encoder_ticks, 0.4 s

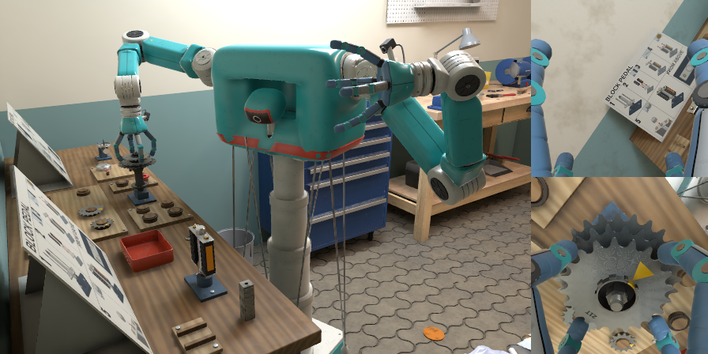R joints 44 102 -59 139 87 -69 -17, 276 -394 1012, 0 -1 -100, 36 93 -1, 84, tips 0 -51 123, 48 0 123, 0 47 123, -50 0 123. L joints 8 45 43 125 -70 75 -115, 371 368 1286, 63 -78 -7, -78 -62 -5, 126, tips 0 73 123, 73 0 123, 0 -73 123, -73 0 123. Torso joints 542. Base. Camera 1057 740 1397, -74 -58 -34, -61 79 -2
2552,3208,1372,3624,3032,1258,1849,84,0,-51,123,48,0,123,0,47,123,-50,0,123,2142,2555,2542,3466,1249,2902,740,126,0,73,123,73,0,123,0,-73,123,-73,0,123,542,0,0,2048

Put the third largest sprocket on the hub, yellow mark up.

2544,3199,1366,3621,3018,1263,1853,81,0,-49,123,46,0,123,0,45,123,-48,0,123,2142,2555,2542,3466,1249,2902,740,126,0,73,123,73,0,123,0,-73,123,-73,0,123,542,0,0,2048
